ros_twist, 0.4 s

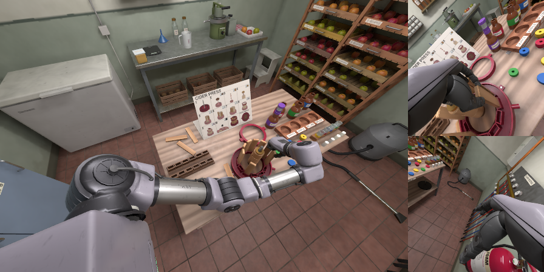R 423 -451 501, 0 0 -100, 100 0 0, 96, tips 15 -12 123, 26 105 124, 5 106 125, -16 106 122, -40 102 103. L 659 227 178, 0 2 -100, -33 -94 -2, 14, tips 16 -26 125, 22 -65 126, 5 -45 63, -12 -43 56, -28 -40 51. Base. Head 65 54. Camera 190 66 789, 24 53 -81, 91 -42 0

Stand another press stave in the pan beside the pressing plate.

right_twist: {linear: {x: 0.000, y: 0.000, z: 0.000}, angular: {x: 0.00, y: 0.00, z: 0.00}}
right_gripper: {position: 0.096}
right_thumb: {thumb_x: 0.000, thumb_y: 0.000, thumb_z: 0.000}
right_index: {index_x: 0.000, index_y: 0.000, index_z: 0.000}
right_middle: {middle_x: 0.000, middle_y: 0.000, middle_z: 0.000}
right_ring: {ring_x: 0.000, ring_y: 0.000, ring_z: 0.000}
right_little: {little_x: 0.000, little_y: 0.000, little_z: 0.000}
left_twist: {linear: {x: 0.000, y: 0.000, z: -0.023}, angular: {x: 0.00, y: 0.00, z: 0.00}}
left_gripper: {position: 0.000}
left_thumb: {thumb_x: 0.000, thumb_y: 0.000, thumb_z: 0.000}
left_index: {index_x: 0.000, index_y: 0.000, index_z: 0.000}
left_middle: {middle_x: 0.000, middle_y: 0.000, middle_z: 0.000}
left_ring: {ring_x: 0.000, ring_y: 0.000, ring_z: 0.000}
left_little: {little_x: 0.000, little_y: 0.000, little_z: 0.000}
cmd_vel: {linear: {x: 0.000, y: 0.000}, angular: {z: 0.000}}
head: {pan: 0.00, tilt: 0.00}
